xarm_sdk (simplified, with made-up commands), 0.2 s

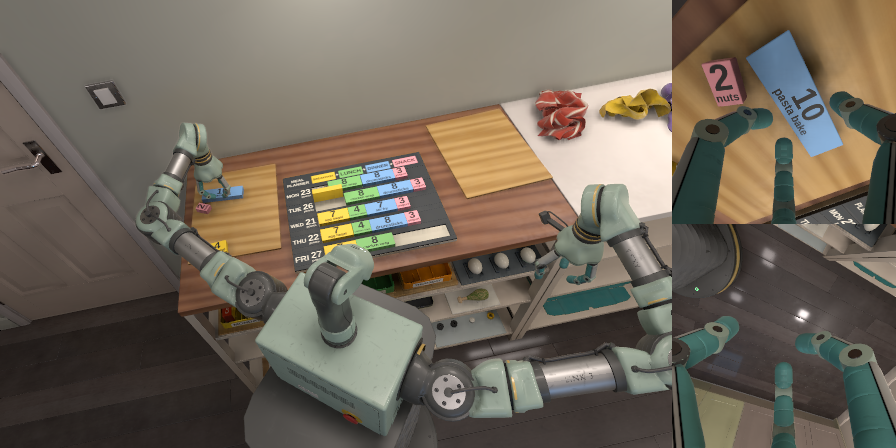R 428 -355 166, 0 0 -100, 56 -83 0, 48, tips 0 -54 147, 18 11 147, -19 10 147. L 355 668 53, 0 0 -100, 84 54 0, 48, tips 0 55 147, 18 -10 147, -18 -10 147. Base. Camera -220 -212 1041, 50 36 -79, 48 -87 -10
right.set_servo_cartesian([428.3, -355.0, 166.2, 180.0, -0.1, 34.4])
right.set_gripper_position(287)
right.move_thumb(0.0, -53.9, 146.5)
right.move_index(17.7, 10.8, 146.8)
right.move_middle(-18.7, 10.4, 146.8)
left.set_servo_cartesian([355.4, 668.4, 52.8, -179.8, -0.1, 123.0])
left.set_gripper_position(289)
left.move_thumb(0.0, 54.7, 147.1)
left.move_index(18.4, -10.1, 146.7)
left.move_middle(-18.0, -10.5, 147.1)
base.move(0.0, 0.0, 0.0)

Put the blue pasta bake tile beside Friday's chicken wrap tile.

right.set_servo_cartesian([428.2, -354.8, 166.2, 180.1, -0.1, 34.4])
right.set_gripper_position(289)
right.move_thumb(0.0, -54.1, 146.5)
right.move_index(17.9, 10.7, 146.8)
right.move_middle(-18.3, 10.3, 146.7)
left.set_servo_cartesian([355.9, 668.3, 45.0, -179.8, -0.1, 123.0])
left.set_gripper_position(290)
left.move_thumb(0.0, 54.9, 147.3)
left.move_index(18.1, -10.6, 146.7)
left.move_middle(-17.6, -10.1, 147.1)
base.move(0.0, 0.1, 0.0)
